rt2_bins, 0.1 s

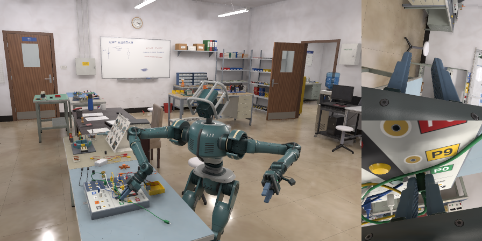R 580 -239 65, 62 -36 -70, 50 87 0, 12. L 398 502 234, 93 1 -36, 35 -25 90, 30. Base. Camera 1543 797 846, -81 -54 -23, -56 83 2

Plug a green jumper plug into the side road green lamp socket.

0 128 128 128 128 128 128 205 128 128 128 128 128 128 186 128 128 128
